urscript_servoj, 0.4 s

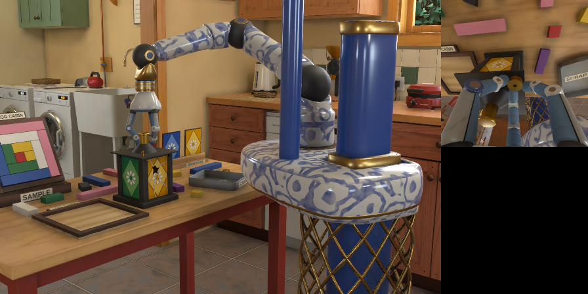R joints -4 63 77 98 -58 72 -164, 342 385 160, -10 4 -99, -22 -98 -2, 20, tips 0 -20 146, 8 18 143, -14 5 144. Torso joints 574. Base. Camera -1143 913 441, 87 -46 -19, -46 -89 0
servoj([-0.0660, 1.0978, 1.3404, 1.7066, -1.0173, 1.2533, -2.8643])
rq_move(219)
set_thumb([0.000, -0.020, 0.146])
set_index([0.008, 0.018, 0.143])
set_middle([-0.014, 0.005, 0.144])
set_torso([0.574])
set_base([0.000, 0.000, 0.0000])

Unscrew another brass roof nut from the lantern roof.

servoj([-0.1028, 0.9835, 1.2136, 1.6999, -0.8842, 1.1581, -2.1153])
rq_move(211)
set_thumb([0.000, -0.022, 0.146])
set_index([0.010, 0.019, 0.143])
set_middle([-0.016, 0.006, 0.144])
set_base([0.000, 0.000, 0.0005])
